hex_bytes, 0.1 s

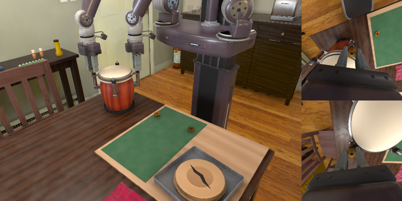R -284 383 953, 0 100 0, 87 0 -50, 26. L -76 384 964, -1 100 -1, 33 0 -94, 26. Base. Camera 597, -1 51 86, 100 3 0

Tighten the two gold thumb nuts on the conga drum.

7FF80080080180CAC9FF18008008008057FEAC7FFF800800800
